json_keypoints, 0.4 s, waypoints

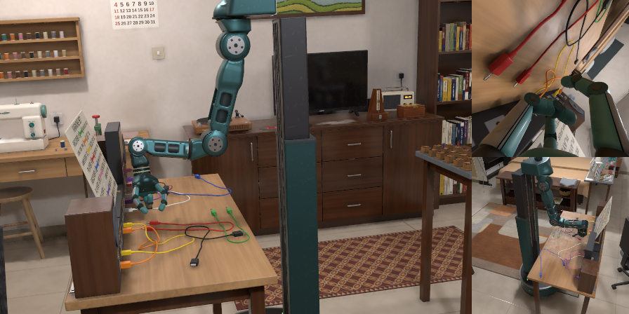R 388 170 66, -26 78 -57, -17 54 82, 42, tips 0 29 107, 25 15 152, -25 15 152. Base. Camera 182 1847 628, -4 -97 -23, -100 6 -5
{"arm": {"points": [419.4, 75.9, 134.3, 393.6, 152.7, 40.4, 382.8, 186.3, 91.4], "thumb": [0.0, 29.5, 106.9], "index": [25.4, 14.6, 152.2], "middle": [-25.3, 14.6, 152.1]}, "base": [0.0, 0.0, 0.000]}

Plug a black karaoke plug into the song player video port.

{"arm": {"points": [414.6, 73.8, 136.1, 389.3, 150.7, 42.3, 378.2, 184.4, 93.6], "thumb": [0.0, 29.5, 106.4], "index": [25.5, 14.6, 152.0], "middle": [-25.4, 14.5, 151.9]}, "base": [-0.6, 0.0, 0.002]}
